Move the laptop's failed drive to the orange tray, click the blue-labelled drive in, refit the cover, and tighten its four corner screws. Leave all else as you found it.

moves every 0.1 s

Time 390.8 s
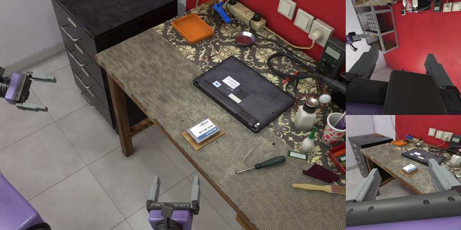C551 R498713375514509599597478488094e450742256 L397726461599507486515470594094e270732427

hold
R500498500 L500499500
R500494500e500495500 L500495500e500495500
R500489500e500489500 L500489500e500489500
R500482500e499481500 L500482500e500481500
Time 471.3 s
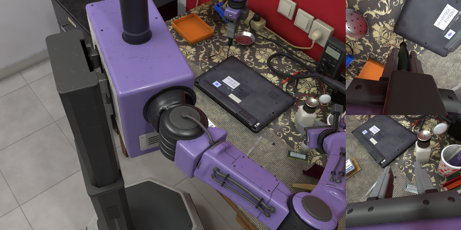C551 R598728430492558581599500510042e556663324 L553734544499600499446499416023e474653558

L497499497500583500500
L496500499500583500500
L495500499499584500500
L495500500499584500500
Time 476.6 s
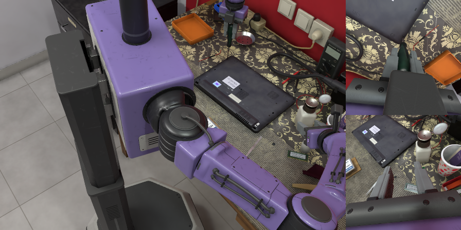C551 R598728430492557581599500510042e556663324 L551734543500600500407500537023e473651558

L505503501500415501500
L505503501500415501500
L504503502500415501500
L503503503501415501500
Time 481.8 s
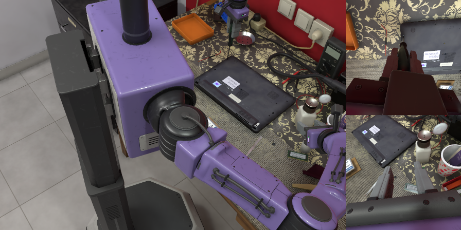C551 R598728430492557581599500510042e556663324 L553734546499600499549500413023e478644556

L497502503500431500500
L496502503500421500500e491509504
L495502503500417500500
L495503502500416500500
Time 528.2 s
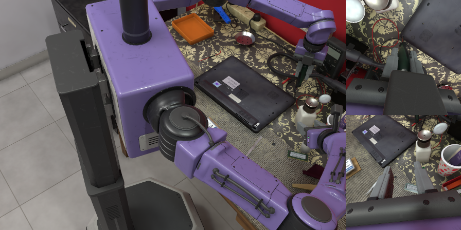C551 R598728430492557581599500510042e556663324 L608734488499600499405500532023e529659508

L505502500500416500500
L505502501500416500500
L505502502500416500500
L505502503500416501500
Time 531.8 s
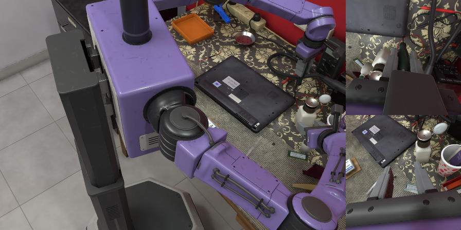C551 R598728430492557581599500510042e556663324 L608733491499600499586501551023e529658509

L505500500500584499500
L505500499500584499500
L504500498500584500500
L504500497500584500500
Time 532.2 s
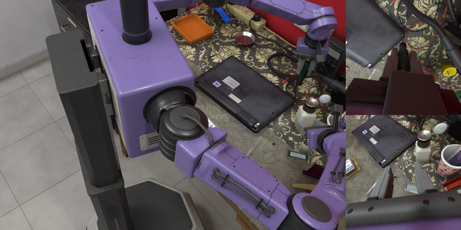C551 R598728430492558581599500510042e556663324 L610733491500600499593500464023e529659507

L503500497500580500500
L502499497500559500500
L501499499500535499500
hold
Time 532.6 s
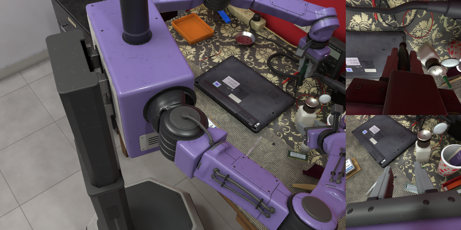C551 R598728430492558581599500510042e556663324 L611733491499600499552500414023e530660504

hold
L500500500500502500500
hold
hold
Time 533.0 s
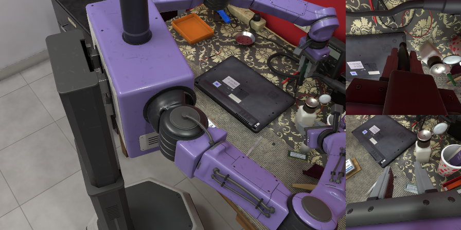C551 R598728430492558581599500510042e556663324 L611733491500600499544499410023e530660504

hold
L499500500
hold
L499502500
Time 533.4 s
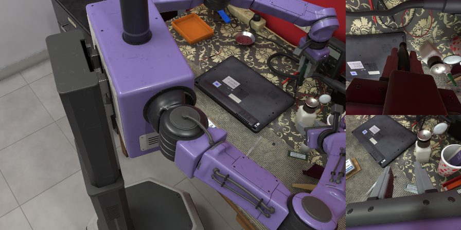C551 R598728430492558581599500510042e556663324 L611733490500600499544500410023e530660504

L499503500500496500500
L499503501500475500500
L498502503500451500500
L497502503500432500500
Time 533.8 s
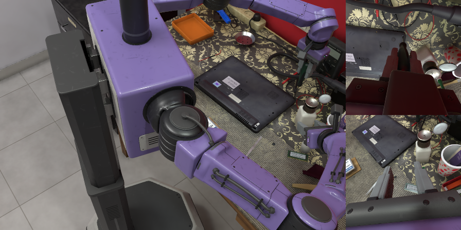C551 R598728430492557581599500510042e556663324 L610734491500600500568500426023e530660505

L496502503500422500500
L496502503500418501500
L495502502500417501500
L495502501500416501500e498495507
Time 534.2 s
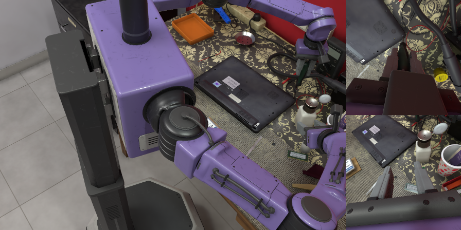C551 R598728430492557581599500510042e556664324 L609734492500600499600500503023e529660508

L495502499500416500500
L495502498500416500500
L496502497500416500500
L497502496500416501500
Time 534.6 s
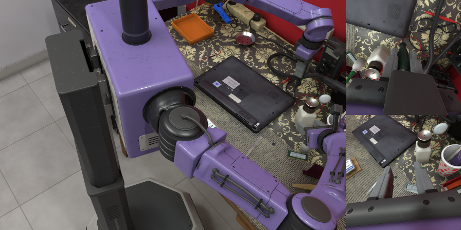C551 R598728430492557581599500510042e556664324 L607734491500600499560500580023e528658510

L498502496500416501500
L499502495500416501500
L500502495501416500500
L501502495500416500500
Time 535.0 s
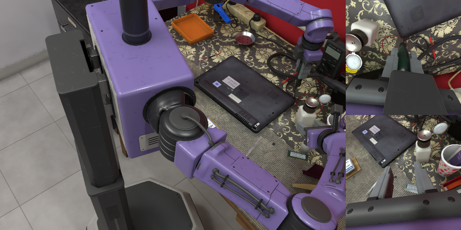C551 R598728430492557581599500510042e556664324 L607734489500600500476500597023e528658510

L502502496500416500500
L503502497500416500500
L504502497500416501500
L505502498500416501500
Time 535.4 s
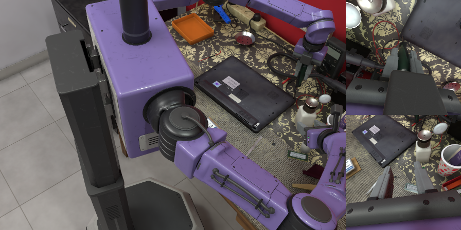C551 R598728430492557581599500510042e556664324 L608734488500600499409500542023e529659509

L505502499501416501500
L505502500501416501500
L505502501501416500500
L504502502500416500500
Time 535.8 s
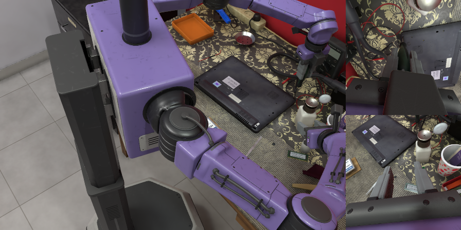C551 R598728430492557581599500510042e556664324 L609734488500600499410499456023e530660506

L504502503501416500500
L503502504500416501500
L503502505500420501500
L502502504500441501500
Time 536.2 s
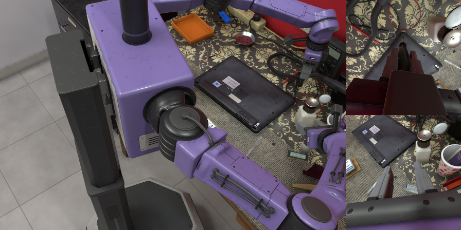C551 R598728430492557581599500510042e556664324 L611734489500600499476499403023e530661505

L501502502500465500500
L500502501
hold
hold
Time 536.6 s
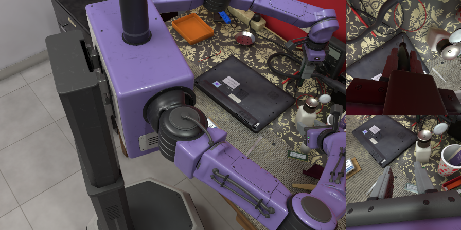C551 R598728430492557581599500510042e556664324 L611734490500600499496499400023e530662505

hold
hold
L500500500
L500497500500504500500
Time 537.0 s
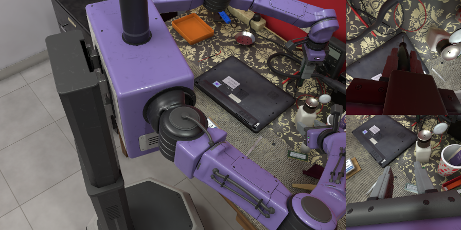C551 R598728430492557581599500510042e556664324 L611734489500600499497499400023e530662505

L500497499500525500500
L499497498500549500500
L497498497500569500500
L496499496500578500500
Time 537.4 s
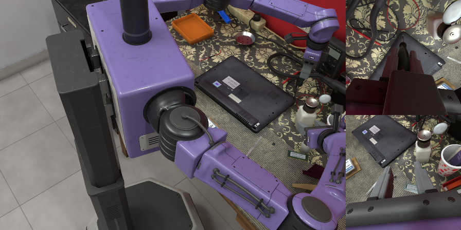C551 R598728430492557581599500510042e556664324 L610733489500600499450499414023e530661505

L496499497500581500500
L496500498500583500500
L495500499500583499500
L495500500500584499500
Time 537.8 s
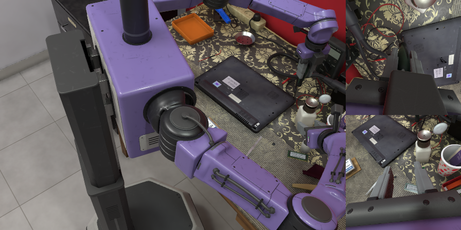C551 R598728430492557581599500510042e556664324 L609733488499600500404499473023e529660506

L495499501499584499500
L495499502500583500500
L496499503500583500500
L496500503500583500500
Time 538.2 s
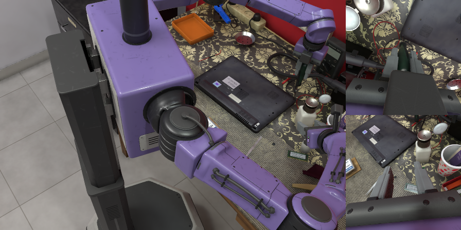C551 R598728430492557581599500510042e556664324 L608733489500600500425500566023e529659509

L498500505499584500500
L498500505499584500500
L500500505499584499500
L501500505500584499500
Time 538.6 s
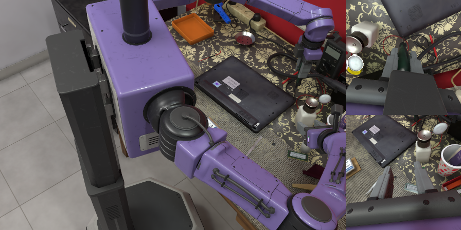C551 R598728430492558581599500510042e556664324 L607733490500600499504501600023e528658510

L502500504500584499500
L503499504500584499500
L504499503500583500500
L504500502500583500500
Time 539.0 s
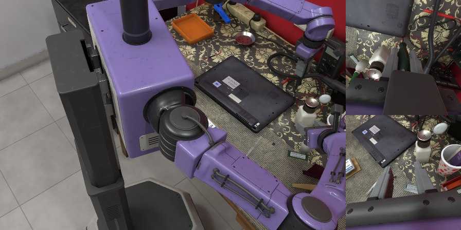C551 R598728430492558581599500510042e556664324 L608733491500600500580500560023e528658510

L504500501500583500500
L504500500500584500500
L505500500499584500500
L504500498499584500500
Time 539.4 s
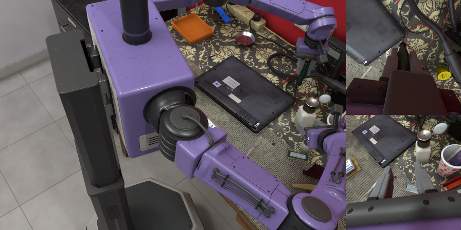C551 R598728430492558581599500510042e556664324 L610733491499600499597500475023e529659507

L504500497499584499500
L503499497500580499500
L502499497500559499500
L501499498500535500500
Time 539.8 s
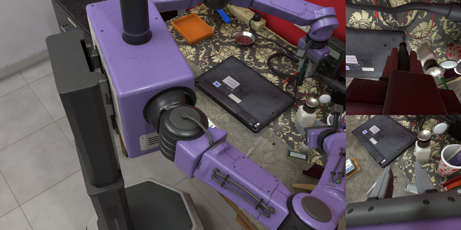C551 R598728430492558581599500510042e556664324 L610733491500600499552499414023e530660505

hold
hold
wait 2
L500500501
L500501501
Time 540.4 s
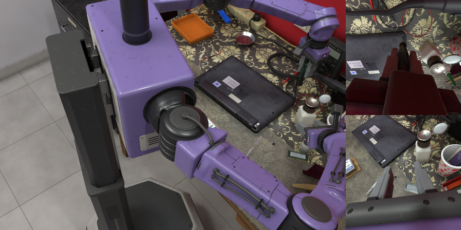C551 R598728430492558581599500510042e556664324 L611733491499600499545500411023e530660504

L500502501
L500504501500497500500
L499503502500476500500
L498502502500452500500
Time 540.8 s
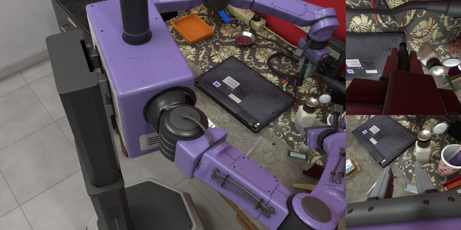C551 R598728430492557581599500510042e556664324 L611734491499600499554500416023e530661504

L496502503500431500500
L496502503500422500500
L495502502500418500500
L495502501500417501500e498494508
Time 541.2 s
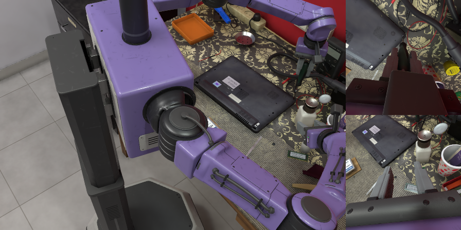C551 R598728430492557581599500510042e556664324 L609734492500600499598500481023e529660507

L495502500500416500500
L495502499500416500500
L496502498500416500500
L496502497500416500500
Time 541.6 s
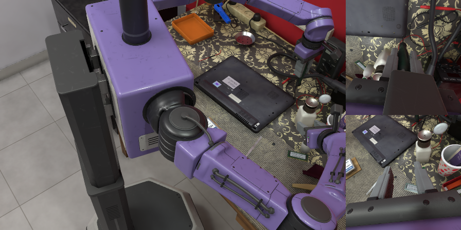C551 R598728430492557581599500510042e556664324 L608734491500600500576500565023e528658510

L498502497500416500500
L498502496500416500500
L500502495500416500500
L501502495500416500500
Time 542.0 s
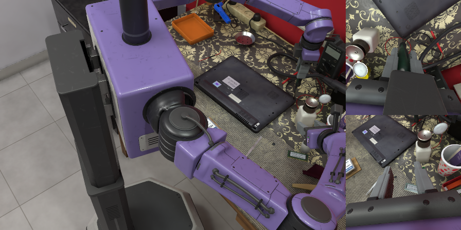C551 R598728430492557581599500510042e556664324 L607734490500600500498500600023e528658510

L502502495500416500500
L503502496500416500500
L504502497500416500500
L505502497500416500500
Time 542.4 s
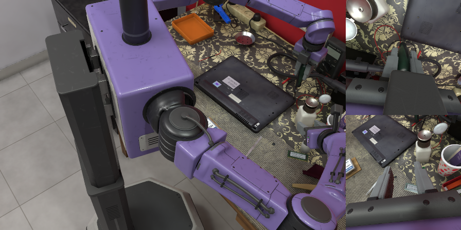C551 R598728430492557581599500510042e556664324 L608734488500600500421500561023e529658509

L505502498501416500500
L505503499501416500500
L505503501501416500500
L505503502500416500500
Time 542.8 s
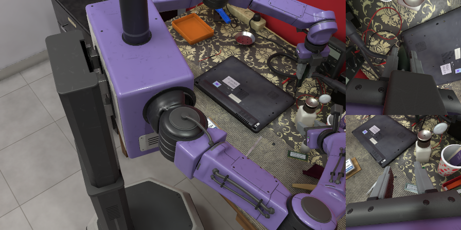C551 R598728430492557581599500510042e556664324 L609734488500600500401500488023e530660506

L505503503500416500500
L505503504500416500500
L504503505501416501500
L503503505500420500500
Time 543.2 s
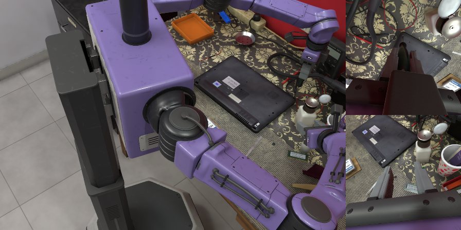C551 R598728430492557581599500510042e556664324 L610734489499600499457499410023e530661504

L502503504500440500500
hold
hold
hold
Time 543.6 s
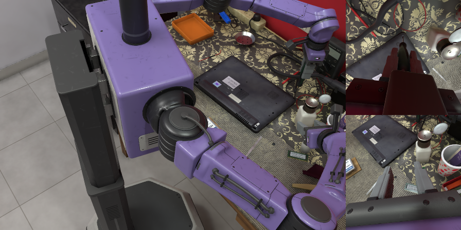C551 R598728430492557581599500510042e556664324 L611734490500600499495499400023e530662504

hold
hold
hold
L500503501500500500500
L500502501
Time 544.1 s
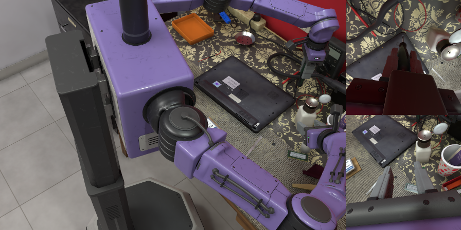C551 R598728430492557581599500510042e556664324 L611734490500600499497499400023e530662504

L500499501
L500497500500508500500
L500497499500530500500
L499497497500553500500
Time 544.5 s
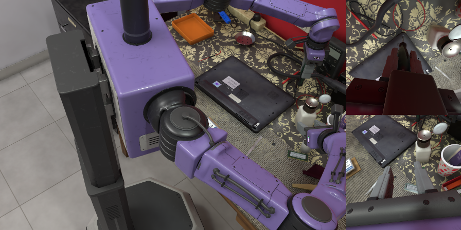C551 R598728430492558581599500510042e556664324 L611734490500600499489499401023e530661505

L497498496500571500500
L496499496501579500500
L495500497500582499500
L495500498500583499500
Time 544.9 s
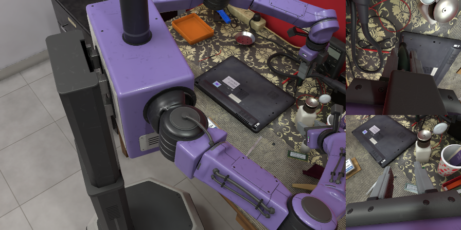C551 R598728430492557581599500510042e556664324 L610733488499600500422499437023e530660505

L495500499500583500500
L495499500500583500500
L495499501500583500500
L495499502500584500500
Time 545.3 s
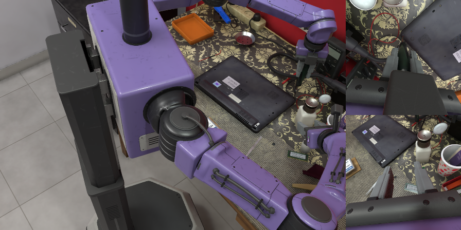C551 R598728430492557581599500510042e556664324 L608733488500600500405500531023e529659508

L495500503500584500500
L496500504500584500500
L497500505499584500500
L499499505499584500500
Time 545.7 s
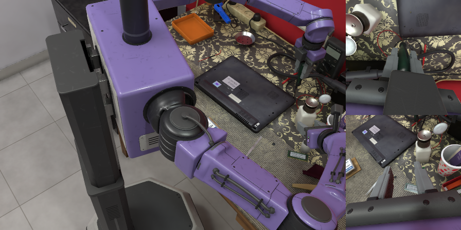C551 R598728430492557581599500510042e556664324 L607733490500600500464500593023e528658510

L500499505499584499500
L501500505500583499500
L502500505500583499500
L503500505500583500500
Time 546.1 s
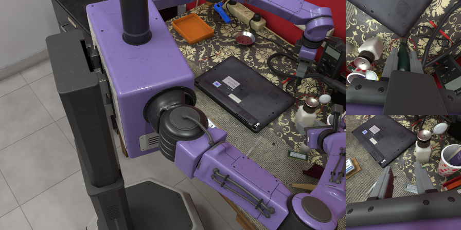C551 R598728430492558581599500510042e556664324 L607733491500600500550500587023e528658511

L504500504500584500500
L504500502500584500500
L505500501500584500500
L505499500500584499500
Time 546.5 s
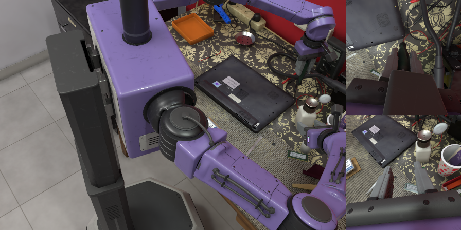C551 R598728430492558581599500510042e556664324 L609733492500600499599500516023e529658509

L505499499500584500500
L505500498500584500500
L504500497500584500500
L503500496500576500500
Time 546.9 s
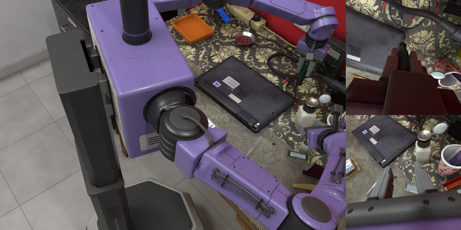C551 R598728430492558581599500510042e556664324 L610733491500600499574500433023e530660506

L502499497500554500500
L501499498500530500500
L500499500500513500500
L500500500
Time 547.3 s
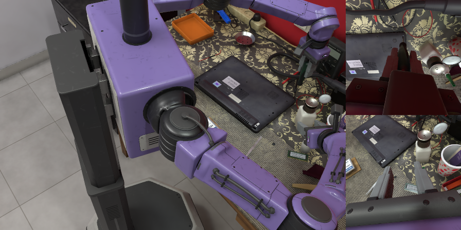C551 R598728430492557581599500510042e556664324 L611733491499600500546500411023e530660504

hold
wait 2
L500500500
L500501500
L500502500
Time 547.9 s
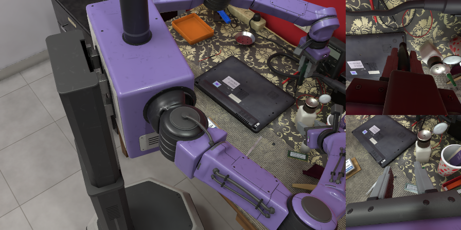C551 R598728430492558581599500510042e556664324 L611733491499600500545500411023e530660504

L500503500500496500500
L499503501500476500500
L498502503500451500500
L496502504500432500500
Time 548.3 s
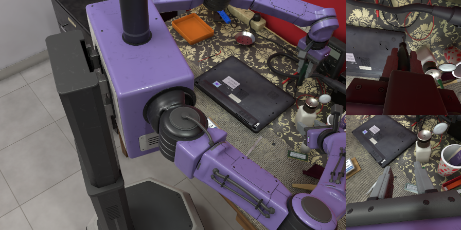C551 R598728430492557581599500510042e556664324 L610734491500600499568500427023e530661504

L496502504500422500500
L495502503500418500500
Re500501500 L495502501500417500500e498494509
L495502500500416500500
